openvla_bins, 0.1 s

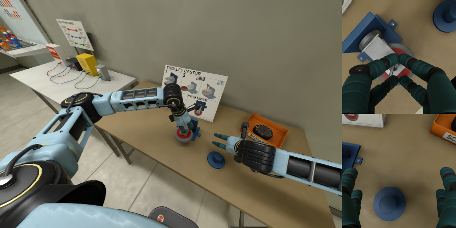R 270 130 518, 19 10 98, 96 21 -20, 112, tips 19 -66 131, 19 66 131, -19 66 132, -19 -66 131. L 74 65 564, 31 58 75, 25 71 -65, 0, tips 18 6 132, 19 -8 132, -19 -8 131, -19 8 131. Base. Camera 1435, 0 -70 -71

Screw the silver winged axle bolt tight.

128 128 128 128 128 128 255 128 128 128 128 128 128 128 128 128 128 128 128 128 128 127 131 131 116 0 128 127 127 128 129 127 128 128 128 128 128 128 128 128 128
